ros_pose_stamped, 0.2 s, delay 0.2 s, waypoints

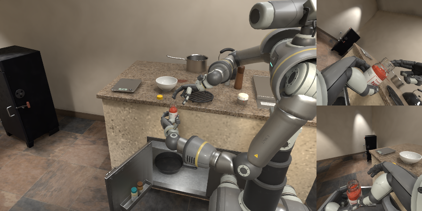R 485 -114 1068, 45 53 -72, 77 -63 1, 63, tips 12 2 105, 20 77 106, 5 77 105, -9 34 55, -18 33 50. L 506 -75 998, -26 -97 1, -97 26 0, 34, tips 13 -15 105, 20 -62 105, 5 -61 105, -9 -36 47, -19 -35 43. Camera 305 885 1589, 24 -84 -48, -96 -27 -1
right_pose: {position: {x: 0.4854, y: -0.1143, z: 1.0678}, orientation: {x: -0.837, y: -0.398, z: -0.342, w: 0.156}}
right_gripper: {position: 0.0626}
right_thumb: {thumb_x: 0.0122, thumb_y: 0.0018, thumb_z: 0.1046}
right_index: {index_x: 0.0196, index_y: 0.0773, index_z: 0.1056}
right_middle: {middle_x: 0.0053, middle_y: 0.0767, middle_z: 0.1051}
right_ring: {ring_x: -0.0088, ring_y: 0.0342, ring_z: 0.0552}
right_little: {little_x: -0.0180, little_y: 0.0329, little_z: 0.0501}
left_pose: {position: {x: 0.5060, y: -0.0746, z: 0.9975}, orientation: {x: 0.428, y: -0.560, z: 0.431, w: 0.563}}
left_gripper: {position: 0.0343}
left_thumb: {thumb_x: 0.0126, thumb_y: -0.0145, thumb_z: 0.1046}
left_index: {index_x: 0.0199, index_y: -0.0617, index_z: 0.1051}
left_middle: {middle_x: 0.0053, middle_y: -0.0612, middle_z: 0.1055}
left_ring: {ring_x: -0.0090, ring_y: -0.0360, ring_z: 0.0469}
left_little: {little_x: -0.0186, little_y: -0.0351, little_z: 0.0427}

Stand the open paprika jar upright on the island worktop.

right_pose: {position: {x: 0.5002, y: -0.0789, z: 1.0358}, orientation: {x: -0.837, y: -0.397, z: -0.343, w: 0.158}}
right_thumb: {thumb_x: 0.0122, thumb_y: 0.0019, thumb_z: 0.1047}
right_index: {index_x: 0.0196, index_y: 0.0772, index_z: 0.1056}
right_middle: {middle_x: 0.0053, middle_y: 0.0765, middle_z: 0.1050}
right_ring: {ring_x: -0.0088, ring_y: 0.0335, ring_z: 0.0554}
right_little: {little_x: -0.0176, little_y: 0.0322, little_z: 0.0496}
left_pose: {position: {x: 0.5052, y: -0.0752, z: 0.9982}, orientation: {x: 0.428, y: -0.560, z: 0.431, w: 0.563}}
left_gripper: {position: 0.0190}
left_thumb: {thumb_x: 0.0139, thumb_y: -0.0334, thumb_z: 0.1004}
left_index: {index_x: 0.0191, index_y: -0.0527, index_z: 0.1032}
left_middle: {middle_x: 0.0050, middle_y: -0.0529, middle_z: 0.1032}
left_ring: {ring_x: -0.0086, ring_y: -0.0356, ring_z: 0.0471}
left_little: {little_x: -0.0182, little_y: -0.0352, little_z: 0.0428}
